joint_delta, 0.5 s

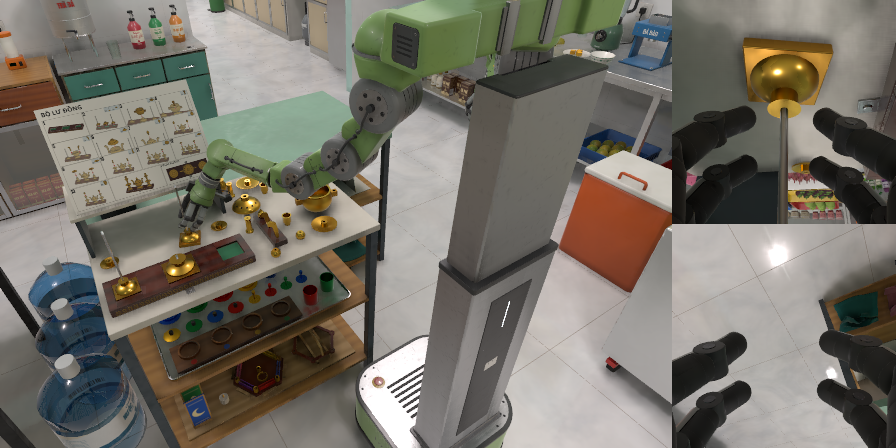R joints 44 -23 72 78 123 150 12, 390 -465 233, 22 -10 -97, 42 91 0, 45, tips 18 -31 147, 18 31 147, -18 30 147, -18 -31 147. L joints 24 31 9 52 128 83 122, 604 547 75, 15 55 -82, -96 27 0, 36, tips 18 26 146, 18 -26 146, -18 -26 147, -18 26 147. Torso joints 774. Base. Camera -589 724 901, 68 -41 -61, -53 -85 -3

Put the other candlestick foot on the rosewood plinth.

R500500500500500500500501t500500500i500500500m500500500r500500500 L515561446422524412550499t500500500i500499500m500500500r500500500 B500500500
